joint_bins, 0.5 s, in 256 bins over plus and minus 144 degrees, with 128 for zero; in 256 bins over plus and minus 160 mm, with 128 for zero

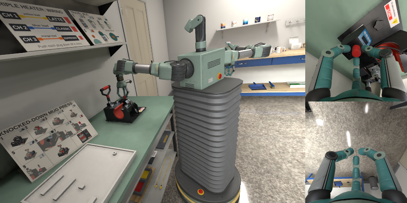R joints 92 129 -87 121 -127 116 137, 104 -587 978, 0 0 -100, 100 -6 0, 14, tips 0 -15 147, 13 8 146, -13 7 146. L joints 102 32 -119 59 -97 92 -163, 627 312 963, 0 0 -100, -92 -39 0, 31, tips 0 24 146, 20 -13 146, -21 -11 146. Torso joints 373. Base. Camera -535 843 1372, 75 -54 -38, -63 -76 -15

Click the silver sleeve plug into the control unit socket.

128 128 128 128 128 128 128 26 128 128 128 128 128 128 128 128 128 131 128 127 128 128 131 126 58 128 128 128 128 128 128 128 128 128 128 128 128 128
